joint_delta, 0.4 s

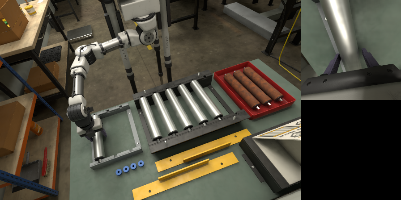R joints 88 91 -96 84 92 -84 -5, 640 -422 33, 0 0 -100, -1 100 0, 64. Torso joints 612. Base. Camera 1137 -170 768, -65 8 -76, 28 95 -15

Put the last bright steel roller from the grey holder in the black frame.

R500500500500500500500466
